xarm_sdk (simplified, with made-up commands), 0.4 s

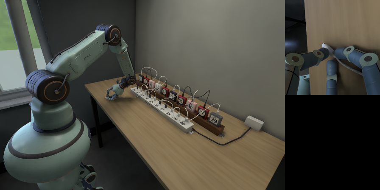R 353 289 16, -50 50 -71, 50 -50 -71, 12, tips 0 -15 147, 13 6 146, -13 5 146. Base. Camera -3 -620 556, 53 70 -48, 81 -59 3
arm.set_servo_cartesian([352.5, 289.5, 16.1, -135.0, 0.1, 45.1])
arm.set_gripper_position(74)
arm.move_thumb(0.0, -14.8, 147.0)
arm.move_index(12.6, 5.6, 145.9)
arm.move_middle(-12.9, 5.4, 146.1)
base.move(0.0, 0.0, 0.0)

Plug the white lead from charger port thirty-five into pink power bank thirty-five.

arm.set_servo_cartesian([349.9, 295.3, 11.7, -135.0, 0.2, 45.1])
arm.set_gripper_position(159)
arm.move_thumb(0.0, -14.9, 147.0)
arm.move_index(19.4, 16.5, 150.0)
arm.move_middle(-16.5, 16.6, 148.8)
base.move(-0.1, 0.1, 0.0)
